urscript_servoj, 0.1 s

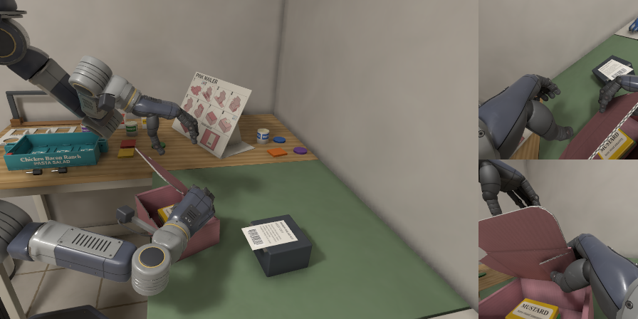R joints -41 15 67 74 81 -82 -58, 489 -55 133, 9 91 -40, 76 20 62, 4, tips 14 34 123, 23 52 125, 3 54 124, -12 57 120, -28 56 111. L joints 12 41 -67 116 -8 -101 56, 468 14 246, 31 0 -95, -95 0 -31, 69, tips 15 -5 125, 21 -88 126, 4 -88 125, -13 -89 121, -28 -91 109. Torso joints 620. Base. Camera 428 -674 554, 25 85 -45, 96 -26 4
servoj([-0.7173, 0.2577, 1.1718, 1.2942, 1.4086, -1.4288, -1.0078]) # right
rq_move(245) # right
set_thumb([0.014, 0.034, 0.123]) # right
set_index([0.023, 0.052, 0.125]) # right
set_middle([0.003, 0.054, 0.124]) # right
set_ring([-0.012, 0.057, 0.120]) # right
set_little([-0.028, 0.056, 0.111]) # right
servoj([0.2102, 0.7142, -1.1610, 2.0187, -0.1455, -1.7616, 0.9724]) # left
rq_move(73) # left
set_thumb([0.015, -0.005, 0.125]) # left
set_index([0.021, -0.088, 0.126]) # left
set_middle([0.004, -0.088, 0.125]) # left
set_ring([-0.013, -0.089, 0.121]) # left
set_little([-0.028, -0.091, 0.109]) # left
set_torso([0.620])
set_base([0.000, 0.000, 0.0000])

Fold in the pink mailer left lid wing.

servoj([-0.7231, 0.2516, 1.1764, 1.2916, 1.4069, -1.4159, -1.0024]) # right
rq_move(255) # right
set_thumb([0.015, 0.064, 0.110]) # right
set_index([0.019, 0.035, 0.117]) # right
set_middle([0.005, 0.041, 0.117]) # right
set_little([-0.030, 0.051, 0.110]) # right
servoj([0.2107, 0.7145, -1.1604, 2.0180, -0.1437, -1.7596, 0.9712]) # left
rq_move(72) # left
set_index([0.021, -0.089, 0.126]) # left
